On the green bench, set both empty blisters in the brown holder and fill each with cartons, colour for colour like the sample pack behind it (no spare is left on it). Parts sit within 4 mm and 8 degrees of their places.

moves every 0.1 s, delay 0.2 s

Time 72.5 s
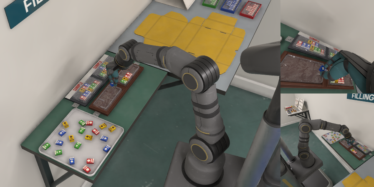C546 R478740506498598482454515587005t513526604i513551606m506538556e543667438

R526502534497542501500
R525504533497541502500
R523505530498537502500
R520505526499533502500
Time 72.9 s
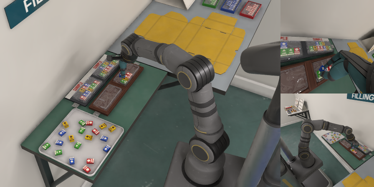C546 R486740519488597481502519598005t513526604i513551606m506538556e539670442

R515505520499525501500
R510505514500517501500
R506503508500509500500
R502501504500504500500
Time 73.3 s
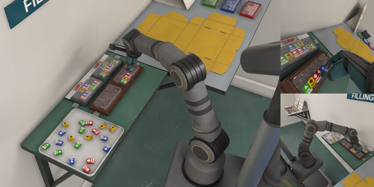C546 R493742528479597485537522590005t513526604i513551606m506538556e536672445

hold
R500500500
hold
hold
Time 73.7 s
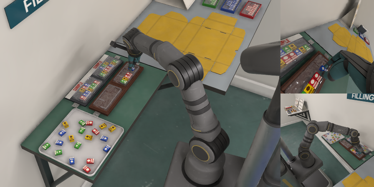C546 R494743529478597486542522588005t513526604i513551606m506538556e535673446

R499503500501500500500
R499505499502500500500
R499506499
R500505499
R501504499
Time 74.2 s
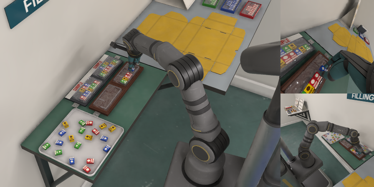C546 R493744529478597488542521588005t513526604i513551606m506538556e535673445

R502503499
R501503500499500499500
R499503500498500497500
R498503499
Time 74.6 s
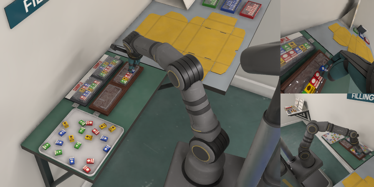C546 R494745528478597488542520588005t513526604i513551606m506538556e535673445

R497501498t500505499i501495499
R498500498t500502500i500498500
Rt500499500i500501500
Rt500498500
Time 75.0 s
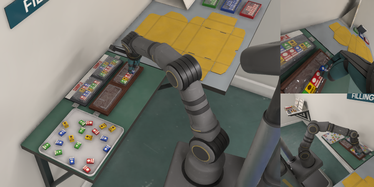C546 R493746528480597487543521588005t513526604i513551606m506538556e534673446

Rt500497500i500501500
Rt500497500i500502500
Rt500496500i499504500
R500500500i499505500m500500501
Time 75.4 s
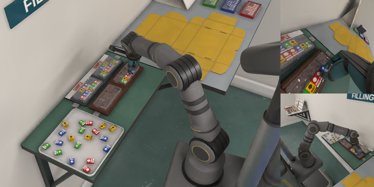C546 R493746528480597486543521588008t512524605i513553606m506538556e534673446

Rt500499500m500500502
Ri500501499
Rm500500502
hold
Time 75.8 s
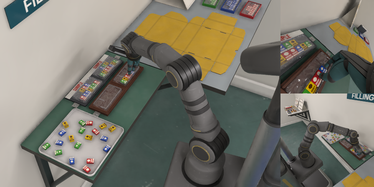C546 R493746528480597487543521588014t512521605i512557606m506537557e534673446

Rm500500502
hold
Rm499500502
hold
Rm500500502
hold
R500499500
R500494500m500500501
R499488499500499500500
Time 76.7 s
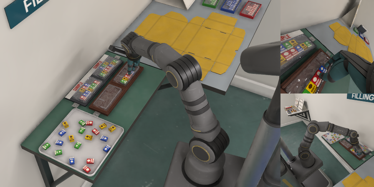C546 R493746528480597487543521588013t512521605i512557605m505537561e534673446

R497487493501496499500
R493489484501493498500
R488492471502487497500
R483494459502481497500
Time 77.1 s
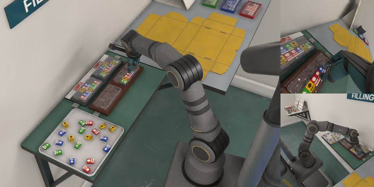C546 R493743526481597487540520589013t512521605i512557605m505537562e535672444

R479496447503475497500
R476498439504472496500
R474499435505470496500
R474500434505470496500
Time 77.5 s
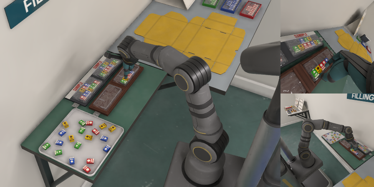C546 R487741511488598486519516597013t512521605i512557605m505537562e542667435

R474500434505470497500
R474500434505469498500
R474501434505469498500
R475503435505470499500
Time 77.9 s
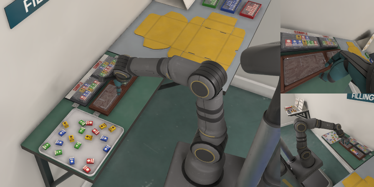C546 R479741488496600491483508598013t512521605i512557605m505537562e551665427

R477507441505473499500
R481511449504476500500
R485513461503482500500
R490511473502487500500
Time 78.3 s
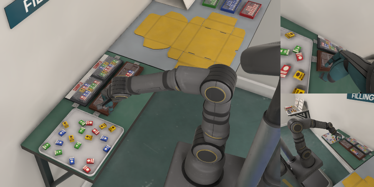C546 R471742466500600498450502586013t512521605i512557605m505537562e556664424

R494507485501493500500
hold
hold
hold
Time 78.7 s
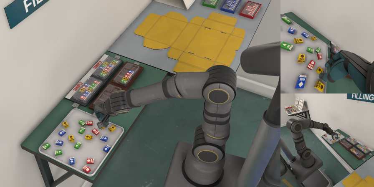C546 R468746457500600500437500578013t512521605i512557605m505537562e555664424

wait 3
R500500501
hold
hold
R500505502
R500509502
R500511502
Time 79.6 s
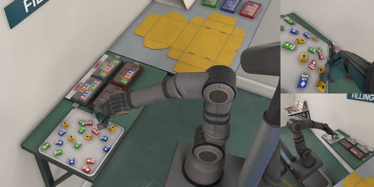C546 R468746456500600500437500578013t512521605i512557605m505537562e555664424

R500509501
hold
R499503501
hold
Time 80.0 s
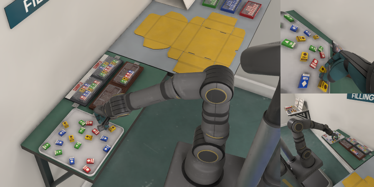C546 R468749457500600500437500578013t512521605i512557605m505537562e553664424

Rt500503500i500498500
Rt500506500i500496500
hold
Rt500506500i500496500
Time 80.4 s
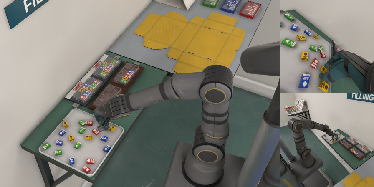C546 R468749457500600500437500578011t512523605i513556605m505537562e553664424

Rt501506499i501496500
Ri501496500
Ri500498499
Rt500506498i500495498m500499498
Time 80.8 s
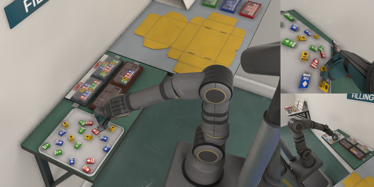C546 R468749457500600500437500578005t512527605i513552606m505537562e553664424

Rm500500497
hold
Ri501495499m500500497
hold
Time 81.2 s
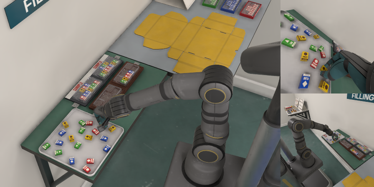C546 R468750457500600500437500578004t512528604i513552605m506537560e553664424

hold
R500493500m500500498
R500487502
R502481508499503500500
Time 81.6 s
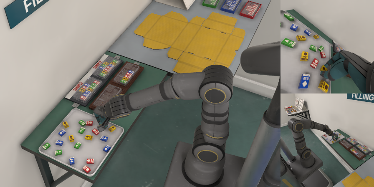C546 R468749457500600500437500578004t512528604i513552605m506537557e553664424

R506480518498507500500
R512482532497513501500
R517485545497519501500
R521490557496525501500
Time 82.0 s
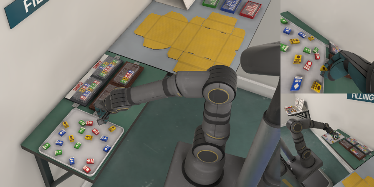C546 R470743462500600498443501582004t512528604i513552605m506537556e556664424

R524495566495529501500
R526499570495530502500
R527500571496530503500
R527500571496531503500
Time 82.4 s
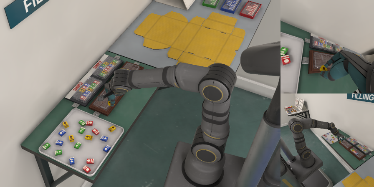C546 R477740484497600493472506596004t512528604i513552605m506537556e552664427

R527500571496531503500
R527501571497531504500
R527502569497530504500t502505499m500500499
R525504563498527504500
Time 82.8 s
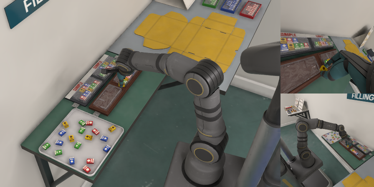C546 R487740512488599490514512598004t512528604i513552605m506537556e543667434

R521506555499524503500
R516507541500518503500
R511507529500513502500
R506505516
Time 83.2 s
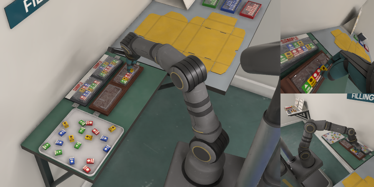C546 R493742529482598491538515591004t513528604i513552605m506537555e535672444

hold
R500500501500501500500
hold
hold
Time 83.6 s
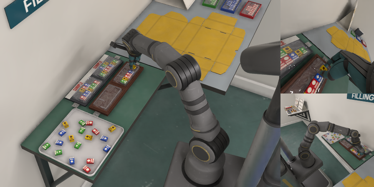C546 R495743533481598492543516589004t513528604i513552605m506537555e533674447

R499501498503498499500
R499501497506496498500t499505499i500494498
R499502497
R500502498
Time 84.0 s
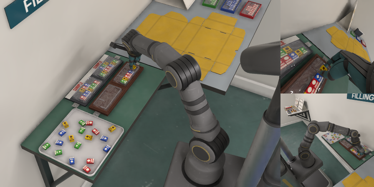C546 R494743532482598495542513590004t513528604i513552605m506537555e534673445

R500504499
R500504500
R501503500
R502502499
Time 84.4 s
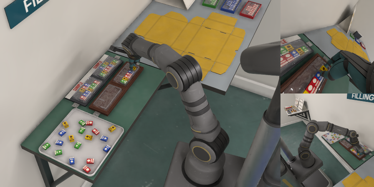C546 R494745532483598497540510591005t512527605i513552605m506537555e534673445

R501502499499500498500
R500502500498500497500
R498502499
R498501499499500498500t501504499i501496499
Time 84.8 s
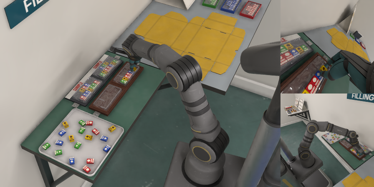C546 R495745532484599496541510591005t512527605i513552605m506537555e533673445

R498501498t500501500i500499500
R499501499t500499500i500501500
Rt500498500i500501500
Rt500497500i500501500
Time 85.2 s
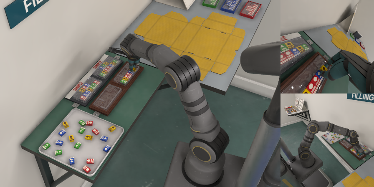C546 R495745531486599495541510591005t512527605i513553605m506537555e533673445

Rt500496500i500502500
Rt500495500i500503499
Rt500495500
Rt500495501i500500499
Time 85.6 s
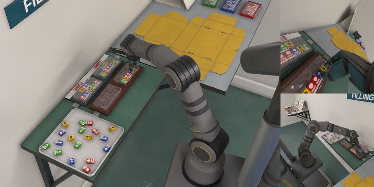C546 R495746531486599495541510591009t512525604i513555605m506537555e533673445

Ri500499500
hold
Rt500498500
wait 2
R500494500
R499488499500499500500
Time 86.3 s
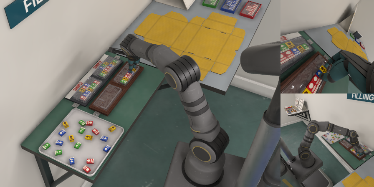C546 R495746531486599495541510591013t512520605i513556605m506537555e533673445

R495486494501496500500m500500502
R491489486501491499500t501501500i500501501m500499503
R483493473501484499500m500498503
R476495460501477498500m500499503
